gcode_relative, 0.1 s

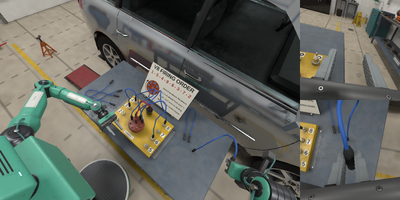R 601 -513 433, 46 20 -86, 35 -94 -3, 15. L 415 16 207, -9 -99 -10, -99 8 8, 46. Base. Camera 305 -279 1023, 43 30 -85, 64 -76 6

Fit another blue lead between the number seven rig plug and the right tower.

T1 G91 G1 X-4.5 Y5.9 Z19.3 A0.7 B-2.4 C5.5 S0.0
T2 G91 G1 X-3.3 Y-18.4 Z3.2 A-1.5 B0.7 C2.5 S46.4
